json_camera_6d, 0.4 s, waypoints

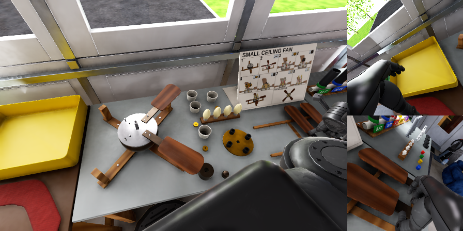R 662 76 704, -2 55 84, 98 -17 13, 27, tips 16 18 107, 16 77 108, 6 44 74, -10 40 66, -21 39 59. L -523 70 354, 0 61 79, 47 70 -54, 96, tips 15 12 123, 21 -106 124, 4 -106 125, -13 -107 122, -28 -104 102. Base. Head -28 52. Camera 649, 0 -61 -79
{"right": {"position": [0.662, 0.076, 0.704], "rotation": [-0.208, -0.822, 0.531, 0.978, -0.165, 0.127], "gripper": 0.027, "thumb": [0.016, 0.018, 0.107], "index": [0.016, 0.077, 0.108], "middle": [0.006, 0.044, 0.074], "ring": [-0.010, 0.040, 0.066], "little": [-0.021, 0.039, 0.059]}, "left": {"position": [-0.523, 0.070, 0.354], "rotation": [0.883, -0.371, 0.287, 0.469, 0.699, -0.540], "gripper": 0.096, "thumb": [0.015, 0.012, 0.123], "index": [0.021, -0.106, 0.124], "middle": [0.004, -0.106, 0.125], "ring": [-0.013, -0.107, 0.122], "little": [-0.028, -0.104, 0.102]}, "base": [0.000, 0.000, 0.000], "head": [-0.488, 0.909]}

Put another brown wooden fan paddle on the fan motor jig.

{"right": {"position": [0.661, 0.101, 0.736], "rotation": [-0.199, -0.824, 0.530, 0.980, -0.157, 0.124], "gripper": 0.027, "thumb": [0.016, 0.017, 0.107], "index": [0.015, 0.077, 0.108], "middle": [0.006, 0.044, 0.074], "ring": [-0.010, 0.040, 0.066], "little": [-0.021, 0.039, 0.059]}, "left": {"position": [-0.523, 0.070, 0.354], "rotation": [0.883, -0.372, 0.287, 0.470, 0.697, -0.541], "gripper": 0.096, "thumb": [0.015, 0.012, 0.123], "index": [0.021, -0.106, 0.124], "middle": [0.004, -0.106, 0.125], "ring": [-0.013, -0.107, 0.122], "little": [-0.028, -0.104, 0.102]}, "base": [0.000, 0.000, 0.000], "head": [-0.486, 0.907]}
